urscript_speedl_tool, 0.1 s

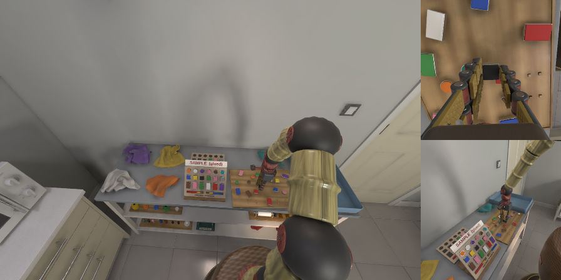R 313 878 510, 0 100 0, -14 0 -99, 25. Base. Camera 1743, 0 69 72, 100 0 0

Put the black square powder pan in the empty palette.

speedl(in_tool([-0.177, -0.154, -0.014, 0.01, 0.00, -0.04]), a=5)
rq_move(217)
set_base([0.000, 0.000, 0.00])
